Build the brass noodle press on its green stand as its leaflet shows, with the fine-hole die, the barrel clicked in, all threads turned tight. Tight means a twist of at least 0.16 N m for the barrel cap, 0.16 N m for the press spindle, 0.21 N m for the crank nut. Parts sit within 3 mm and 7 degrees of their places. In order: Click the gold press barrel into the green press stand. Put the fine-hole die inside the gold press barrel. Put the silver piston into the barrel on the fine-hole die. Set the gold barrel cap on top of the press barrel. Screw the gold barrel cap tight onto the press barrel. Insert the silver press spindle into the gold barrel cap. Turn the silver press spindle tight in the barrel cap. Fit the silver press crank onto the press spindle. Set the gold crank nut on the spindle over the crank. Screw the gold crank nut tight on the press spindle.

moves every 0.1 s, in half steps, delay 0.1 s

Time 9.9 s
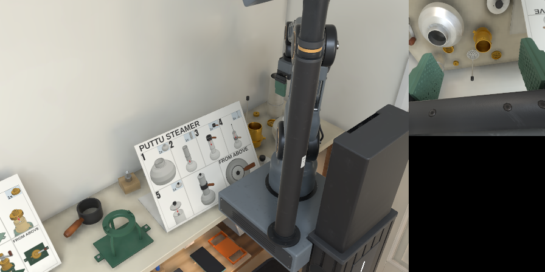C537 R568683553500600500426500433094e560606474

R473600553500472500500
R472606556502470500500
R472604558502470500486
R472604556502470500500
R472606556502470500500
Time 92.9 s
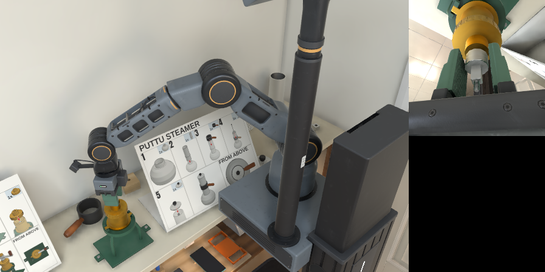C537 R429714459500600500509500600026e505630472

hold
hold
R500500500500508500500
R500500500500548498500
R500500500500594498500
R500500500500618500500
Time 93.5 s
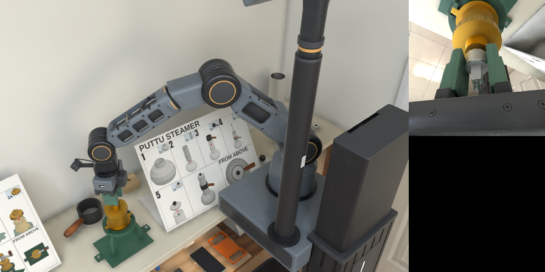C537 R429714459500600500532500595025e505630472

R500500500500622500500
R500500500500624498500
R500500500502624498500
R500500500502624498500
R500500500500622498500
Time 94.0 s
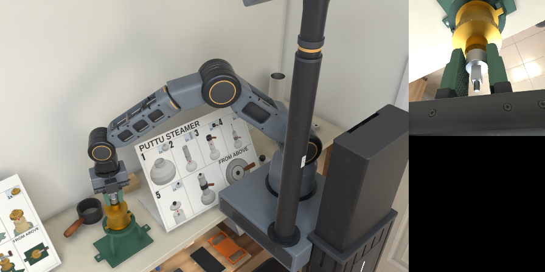C537 R429714459500600500599500515025e505630472

R500500500500624498500
R500500500500622498500
R500500500500624498500
R500500500500624498500
R500500500500624498500
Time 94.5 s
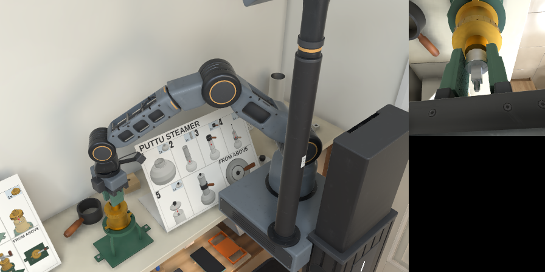C537 R429714459499600500566501425025e505630472

R500500500500622498500
R500500500500624498500
R500500500500624498500
R500500500500624498500
R500500500500622498500
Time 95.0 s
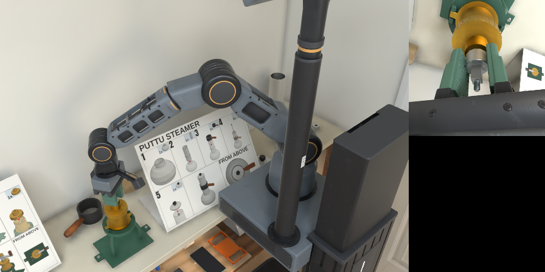C537 R429714459500600500462500407025e505630472

R500500500500622500500
R500500500500624500500
R500500500500624498500
R500500500500622498500
R500500500500622498500
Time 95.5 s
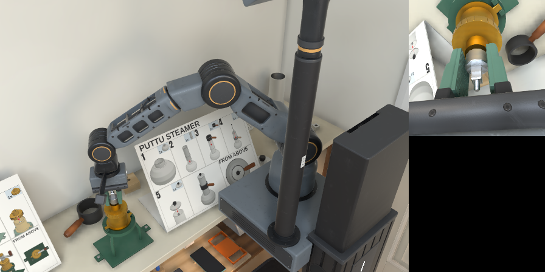C537 R429715459500600500400500503025e505630472

R500500500500624498500
R500500500500624498500
R500500500500616498500
R500500500500574498500
hold
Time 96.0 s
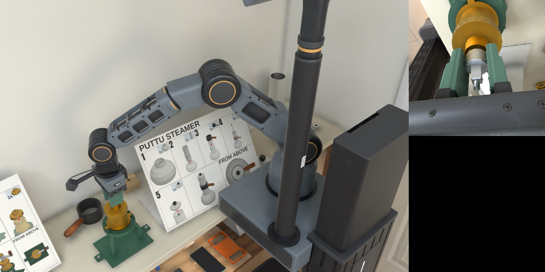C537 R429715459499600500447500585025e505630472

R500500500500504498500
hold
R500500500500500498512
hold
hold
hold
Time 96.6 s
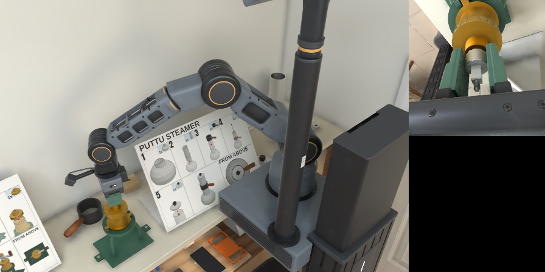C537 R429715459500600500458500591025e505630472

hold
hold
R502498502500492500500
R502498502500452500500
R500500500500406500500
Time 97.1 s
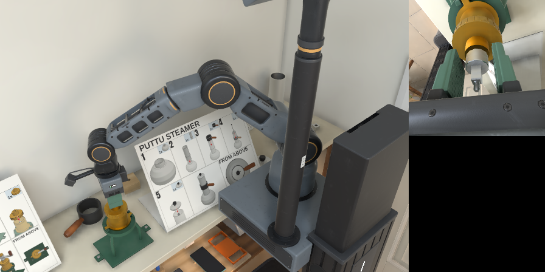C537 R429715459500600500453500588037e505630472

R500500500498382500500
R500500500498378500500
R500500500498376500500
R500500500500376500500
R500500500500376500500
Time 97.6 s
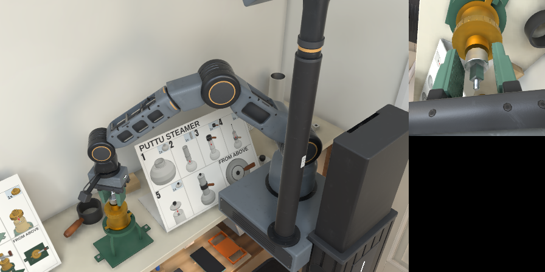C537 R429715459500600500401500514037e504630472

R500500500498378502500
R500500500498376500500
R500500502498376500500
R500500500500378500500
R502498500500378500500
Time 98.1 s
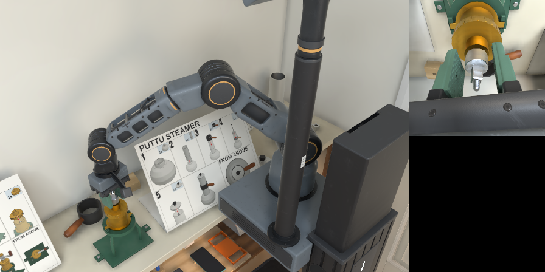C537 R429715459500600500444500417037e504630472

R502500500500376500500
R500500500498378500500
R500500500498378500500
R500500500498376500500
R500500502500376500500
